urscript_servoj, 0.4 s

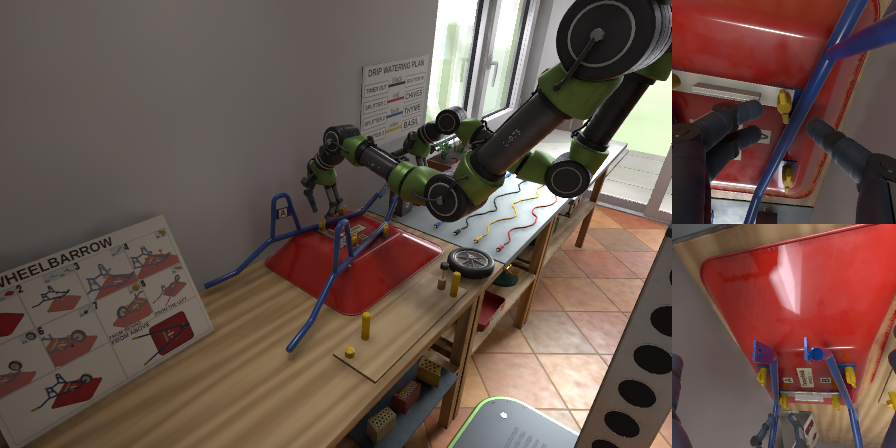R joints -6 9 102 3 -59 -160, 621 -119 201, 20 30 -93, -98 15 -16, 126, tips 0 -90 136, 12 89 138, -12 89 137. L joints -6 28 74 -6 -62 -170, 701 162 169, 0 -1 -100, 100 5 0, 36, tips 0 27 145, 12 -26 147, -12 -26 146. Torso joints 717. Base. Camera -59 967 730, 58 -66 -48, -75 -66 1
servoj([-0.1092, 0.1505, 1.7839, 0.0518, -1.0242, -2.7871]) # right
rq_move(0) # right
set_thumb([0.000, -0.090, 0.136]) # right
set_index([0.012, 0.089, 0.138]) # right
set_middle([-0.012, 0.089, 0.137]) # right
servoj([-0.1078, 0.4813, 1.2869, -0.1036, -1.0772, -2.9628]) # left
rq_move(183) # left
set_thumb([0.000, 0.027, 0.145]) # left
set_index([0.012, -0.026, 0.147]) # left
set_middle([-0.012, -0.026, 0.146]) # left
set_torso([0.717])
set_base([0.000, 0.000, 0.0000])

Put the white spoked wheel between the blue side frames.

servoj([-0.2261, -0.1905, 1.8836, -0.4314, -0.2544, -2.4275]) # right
set_thumb([0.000, -0.088, 0.138]) # right
set_index([0.012, 0.087, 0.139]) # right
set_middle([-0.012, 0.087, 0.139]) # right
servoj([-0.2043, 0.2297, 1.7322, -0.3463, -1.2936, -2.6958]) # left
set_base([0.000, 0.000, 0.0001])
